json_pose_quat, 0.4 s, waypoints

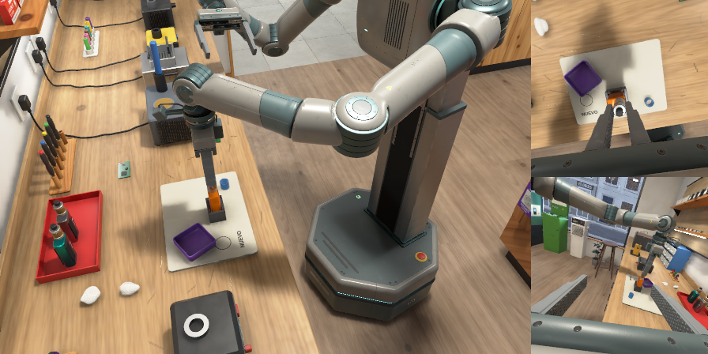R 481 -243 263, 22 94 -27, 97 -19 13, 128. L 714 72 139, 0 1 -100, -33 -94 -1, 24. Base. Camera 967 819 881, -34 -63 -70, -86 51 -4
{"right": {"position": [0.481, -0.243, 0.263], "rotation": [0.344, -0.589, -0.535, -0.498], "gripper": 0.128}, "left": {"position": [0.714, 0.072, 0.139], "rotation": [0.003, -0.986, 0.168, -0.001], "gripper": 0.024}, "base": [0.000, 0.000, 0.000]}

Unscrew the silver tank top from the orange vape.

{"right": {"rotation": [0.343, -0.589, -0.535, -0.498]}, "left": {"rotation": [0.003, -0.950, -0.314, 0.000], "gripper": 0.000}}
